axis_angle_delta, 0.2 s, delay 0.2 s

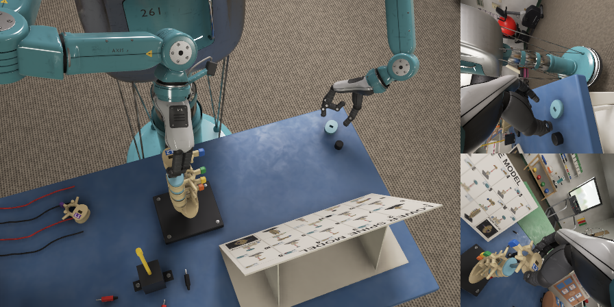R 452 -92 303, -2 -29 -96, 100 -7 0, 38, tips 16 21 124, 24 74 125, 6 74 125. L 332 376 52, 38 -39 -84, 72 70 0, 32, tips 15 -14 124, 15 -79 126, 7 -44 74. Base. Camera 921 -142 1151, -45 17 -87, 32 95 1

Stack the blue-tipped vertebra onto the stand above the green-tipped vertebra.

right position: 0.0 0.0 -1.8; rotation: -0.31 -0.21 0.93 0.1; gripper: 2.3; thumb: 0.2 2.1 -0.5; index: -0.2 -1.1 -0.2; middle: 0.0 -0.8 -0.2
left position: 0.0 0.0 0.0; gripper: 3.2; thumb: 0.0 -0.1 0.0; index: 0.0 0.0 0.0; middle: 0.0 0.0 0.0
base: 0.0 0.0 0.0
